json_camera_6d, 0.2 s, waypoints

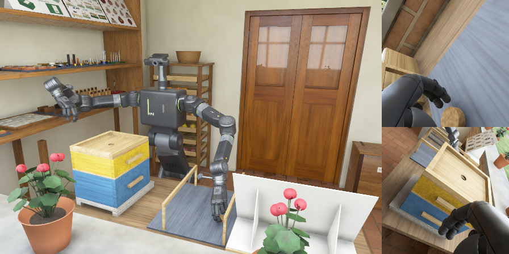R -691 -43 1578, -1 96 28, 87 15 -46, 36, tips 15 21 124, 23 72 126, 7 72 125, -10 41 66, -21 39 59. L 137 413 1275, 25 95 17, 34 -25 90, 54, tips 15 -13 125, 23 -81 126, 6 -81 126, -10 -40 66, -22 -39 60. Base. Camera 785, 1 -96 -27
{"right": {"position": [-0.691, -0.043, 1.578], "rotation": [0.486, -0.236, 0.842, 0.874, 0.147, -0.463], "gripper": 0.036, "thumb": [0.015, 0.021, 0.124], "index": [0.023, 0.072, 0.126], "middle": [0.007, 0.072, 0.125], "ring": [-0.010, 0.041, 0.066], "little": [-0.021, 0.039, 0.059]}, "left": {"position": [0.137, 0.413, 1.275], "rotation": [-0.904, 0.171, 0.391, 0.343, -0.254, 0.904], "gripper": 0.054, "thumb": [0.015, -0.013, 0.125], "index": [0.023, -0.081, 0.126], "middle": [0.006, -0.081, 0.126], "ring": [-0.010, -0.040, 0.066], "little": [-0.022, -0.039, 0.060]}, "base": [0.000, 0.000, 0.000]}

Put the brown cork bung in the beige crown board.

{"right": {"position": [-0.691, -0.043, 1.578], "rotation": [0.486, -0.236, 0.842, 0.874, 0.146, -0.464], "gripper": 0.036, "thumb": [0.015, 0.021, 0.125], "index": [0.023, 0.072, 0.126], "middle": [0.007, 0.072, 0.125], "ring": [-0.010, 0.041, 0.065], "little": [-0.021, 0.039, 0.059]}, "left": {"position": [0.139, 0.419, 1.276], "rotation": [-0.904, 0.171, 0.391, 0.343, -0.253, 0.905], "gripper": 0.054, "thumb": [0.015, -0.012, 0.125], "index": [0.023, -0.082, 0.126], "middle": [0.006, -0.082, 0.126], "ring": [-0.010, -0.040, 0.066], "little": [-0.021, -0.039, 0.060]}, "base": [0.000, 0.000, 0.000]}
